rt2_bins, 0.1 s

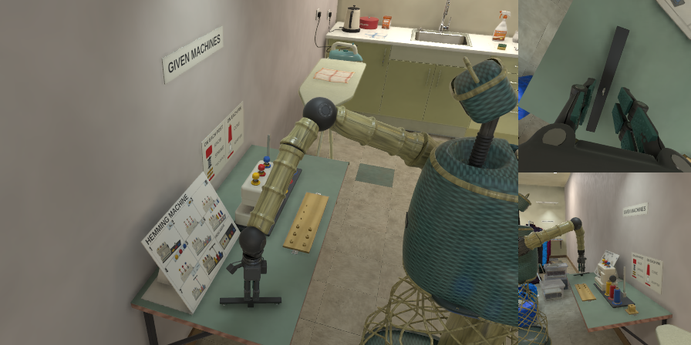R 680 247 813, 1 1 -100, 30 -95 0, 40. Base. Camera 407 1213 1933, 21 -82 -54, -96 -26 2

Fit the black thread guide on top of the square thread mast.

0 128 130 125 128 128 128 163 128 128 128
